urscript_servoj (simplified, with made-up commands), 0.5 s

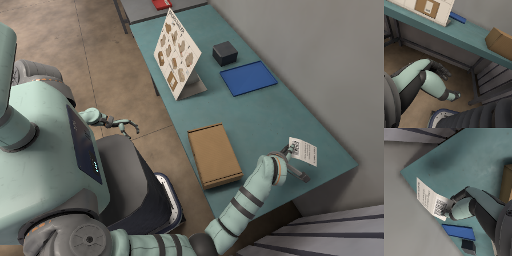R joints 40 27 -13 84 52 -71 -155, 673 -216 982, 95 30 -3, -3 2 -100, 0, tips 13 36 104, 18 44 105, 3 44 105. L joints -48 16 2 113 102 -41 3, 165 243 757, 24 -84 -49, -87 -41 27, 40, tips 13 -12 105, 17 -65 105, 3 -65 105. Torso joints 287. Base. Camera 256 -302 1589, 20 46 -87, 89 -45 -3
right: servoj([0.6934, 0.4719, -0.2262, 1.4724, 0.9015, -1.2318, -2.7046])
right: rq_move(255)
right: set_thumb([0.013, 0.036, 0.104])
right: set_index([0.018, 0.044, 0.105])
right: set_middle([0.003, 0.044, 0.105])
left: servoj([-0.8445, 0.2866, 0.0364, 1.9754, 1.7830, -0.7203, 0.0526])
left: rq_move(128)
left: set_thumb([0.013, -0.012, 0.105])
left: set_index([0.017, -0.065, 0.105])
left: set_middle([0.003, -0.065, 0.105])
set_torso([0.287])
set_base([0.000, 0.000, 0.0000])

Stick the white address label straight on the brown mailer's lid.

right: servoj([0.5682, 0.4972, -0.2408, 1.6993, 1.0377, -1.3487, -2.6744])
right: set_thumb([0.014, 0.050, 0.098])
right: set_index([0.017, 0.034, 0.101])
right: set_middle([0.004, 0.040, 0.103])
left: servoj([-0.6642, 0.3965, -0.0102, 2.0268, 1.7380, -0.8172, 0.0235])
left: rq_move(143)
left: set_thumb([0.012, -0.015, 0.105])
left: set_index([0.017, -0.063, 0.105])
left: set_middle([0.003, -0.063, 0.105])
set_base([0.000, 0.000, -0.0007])
